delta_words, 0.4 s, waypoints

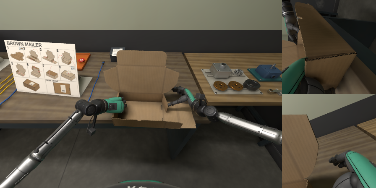R 167 495 441, -80 50 34, 32 -13 94, 96, tips 15 -12 123, 21 104 125, 4 106 125, -13 107 122, -28 104 102. L -125 533 396, -9 72 69, -99 -10 -2, 5, tips 14 -37 123, 20 -57 124, 4 -57 125, -13 -57 121, -27 -57 109. Base. Head 0 46. Camera 552, 0 74 68, 100 0 0

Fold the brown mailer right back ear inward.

R left 63 down 4 away 27 cw 6 tipleft 2 close 1t501500500i500501500m500500500r500500500l500500500 L left 1 down 21 tipaway 1 close 5t504484494i501505498m500503499r501502499l500500500 B500500500
